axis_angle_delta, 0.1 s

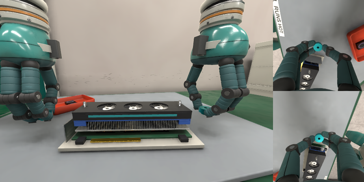R 383 -154 66, 1 0 -100, -96 -29 -1, 16, tips 0 -17 145, 12 15 146, -12 17 146. L 376 178 61, 1 0 -100, 97 25 1, 15, tips 0 17 145, 12 -15 146, -12 -15 146. Base. Camera 188 -2 140, 98 -2 -20, -2 -100 0

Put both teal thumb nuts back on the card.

right position: -0.1 0.5 1.6; rotation: -0.01 0.00 1.00 25.1; gripper: 0.1; thumb: 0.0 0.6 -0.2; index: 0.0 -0.5 -0.2; middle: 0.0 -0.5 -0.1
left position: 0.0 -2.4 2.3; rotation: -0.02 -0.01 1.00 17.7; gripper: 0.1; thumb: 0.0 -0.7 -0.2; index: 0.0 0.5 -0.2; middle: 0.0 0.5 -0.1
